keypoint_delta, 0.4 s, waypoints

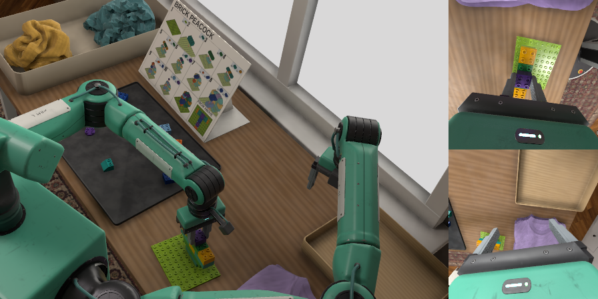R 353 948 765, 0 100 0, 81 0 -58, 110. L 45 1125 751, 0 100 0, -87 0 -49, 30. Camera 1225, 7 73 68, 100 -10 0

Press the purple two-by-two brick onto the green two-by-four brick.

R500499500500501500500500500 L500501500489499494512500506
